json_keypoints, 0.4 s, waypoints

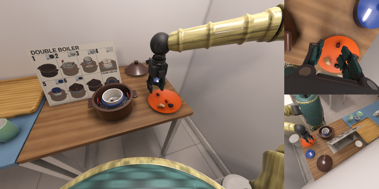R 586 -83 82, 0 1 -100, 30 -95 -1, 54. Head -1 44. Camera 132 -2 464, 72 -1 -69, -1 -100 0
{"arm": {"points": [585.8, -83.9, 202.2, 574.7, -48.0, 82.4, 596.9, -118.5, 82.0]}, "head": [-0.013, 0.767]}

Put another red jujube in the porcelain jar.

{"arm": {"points": [592.9, -103.2, 188.9, 583.1, -66.8, 69.1, 602.8, -138.1, 68.7]}}
